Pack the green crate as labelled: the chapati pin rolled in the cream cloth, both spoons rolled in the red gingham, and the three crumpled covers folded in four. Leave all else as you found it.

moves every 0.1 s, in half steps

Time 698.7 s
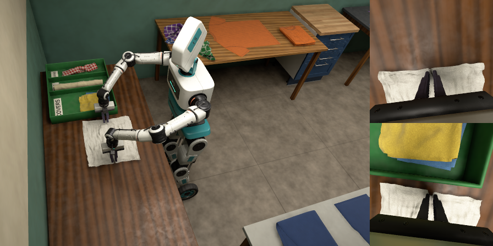C548 R408902595500600500595500531012e443807655 L435903514500600500405500469012e500803495

hold
R501506502499500498497 L500506500500500500497
R501506502499500498505
hold
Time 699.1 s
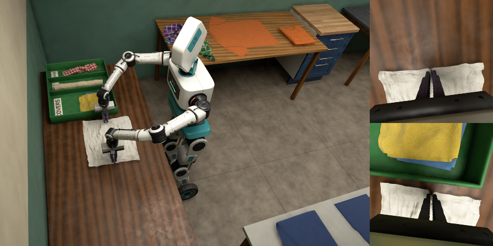C548 R408902595500600499595500531008e443807655 L435903514499600500405499469008e500803495

R501506502502500499505 L502506499500500500497
hold
L502506499500500500505
R501506502500500500490 L502506499500500500495
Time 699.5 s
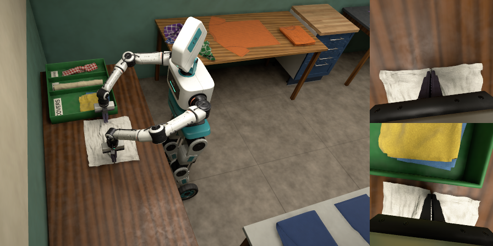C548 R408902595500600500595500532001e443807655 L435903514499600500405499469002e500803495

hold
hold
hold
hold
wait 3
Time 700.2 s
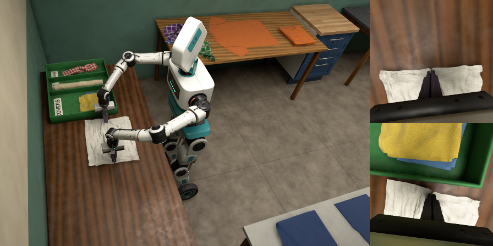C548 R408902595500600500595500532001e443807655 L435903514499600500405499469002e500803495

R501492502 L500492500
R501480502 L500476500
R500470500 L500466500
R500468500 L502468499
